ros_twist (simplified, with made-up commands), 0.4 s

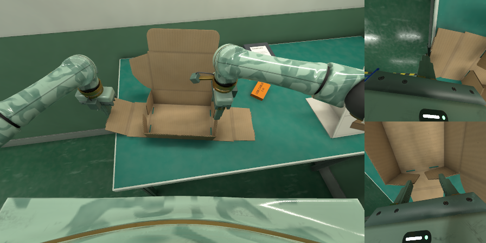R 460 -119 92, 2 0 -100, 100 2 2, 67. L 471 290 47, -1 1 -100, -5 -100 -1, 0. Base. Camera 118 2 594, 49 0 -87, 0 -100 0

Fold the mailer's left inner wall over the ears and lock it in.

right_twist: {linear: {x: 0.000, y: 0.000, z: 0.000}, angular: {x: 0.00, y: 0.00, z: 0.00}}
right_gripper: {position: 0.068}
left_twist: {linear: {x: -0.003, y: -0.066, z: 0.047}, angular: {x: -0.06, y: 0.00, z: 0.00}}
left_gripper: {position: 0.000}
cmd_vel: {linear: {x: 0.000, y: 0.000}, angular: {z: 0.000}}
